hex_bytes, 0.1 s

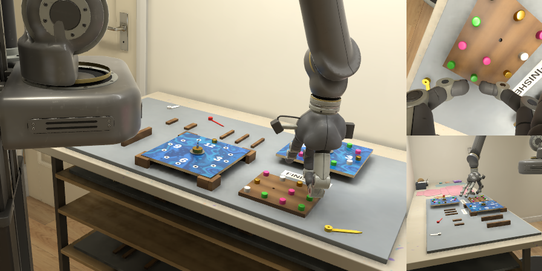R 256 438 843, 0 100 0, 4 0 100, 15, tips 0 -21 157, 30 125 157, 0 18 160, -30 124 157. Base. Camera 487, 2 36 93, 100 -6 0

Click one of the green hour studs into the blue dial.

80580A840800800800E66800800800800800800800800800800800800800800800
